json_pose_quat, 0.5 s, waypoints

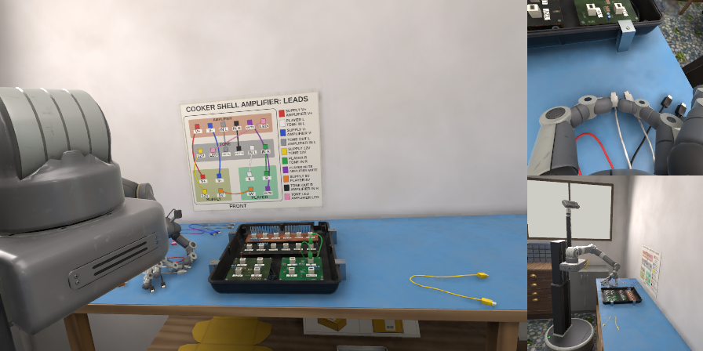R 454 225 9, -6 -66 -74, -99 -4 12, 7, tips 0 -17 158, 30 124 157, 0 14 160, -30 123 159. Base. Camera -128 -424 437, 85 50 -19, 49 -87 -8
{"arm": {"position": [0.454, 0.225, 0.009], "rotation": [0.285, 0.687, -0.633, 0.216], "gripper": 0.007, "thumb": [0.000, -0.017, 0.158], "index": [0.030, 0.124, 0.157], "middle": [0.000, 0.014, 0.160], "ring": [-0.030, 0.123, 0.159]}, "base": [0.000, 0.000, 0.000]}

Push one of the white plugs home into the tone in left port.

{"arm": {"rotation": [0.285, 0.687, -0.633, 0.217], "gripper": 0.000, "thumb": [0.000, -0.014, 0.157], "index": [0.030, 0.117, 0.163], "middle": [0.000, 0.009, 0.158], "ring": [-0.030, 0.118, 0.163]}}
